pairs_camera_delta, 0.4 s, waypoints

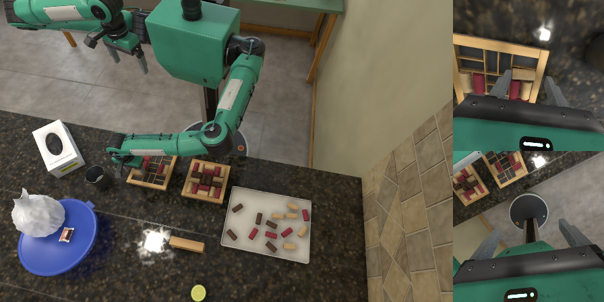R -330 -298 877, 0 50 87, -89 -40 22, 110. L -396 83 1106, -2 51 86, -98 -19 9, 62. Base. Camera 1049, 0 -50 -87

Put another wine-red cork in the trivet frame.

R: position x=+0 y=+0 z=+0 rotation rx=+0.0 ry=-0.1 rz=+0.0 | L: position x=+11 y=+2 z=-1 rotation rx=+0.0 ry=-0.1 rz=+0.0 | base forward=+0 left=+0 turn_left=+0.0
